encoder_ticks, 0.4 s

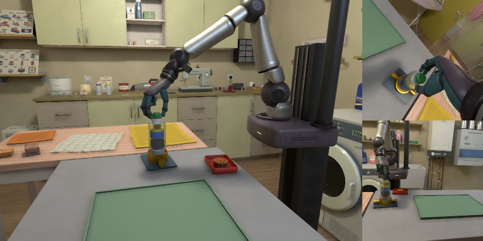R joints 14 19 18 105 20 25 -41, 558 68 1014, -1 -1 -100, 90 44 -1, 38, tips 15 20 124, 24 73 125, 6 74 125, -10 40 66, -21 39 59. Torso joints 664. Base. Camera 549 941 1187, -9 -97 -22, -100 10 0
2205,2262,2249,3237,2279,2336,1583,38,15,20,124,24,73,125,6,74,125,-10,40,66,-21,39,59,664,0,0,2048

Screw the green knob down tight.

2376,2446,2440,3021,2279,2719,1033,39,15,20,124,24,73,125,6,74,125,-10,40,66,-21,39,59,664,0,0,2048
